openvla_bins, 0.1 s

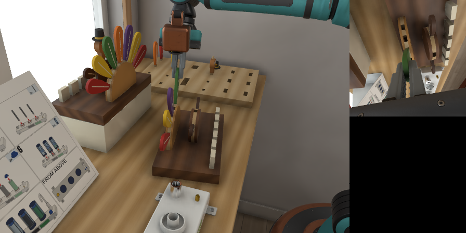R 8 -119 896, -8 98 16, 99 10 -13, 7. Base. Camera 554, 3 -86 -51

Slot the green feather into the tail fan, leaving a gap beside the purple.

128 127 128 128 128 128 47 128 128 128
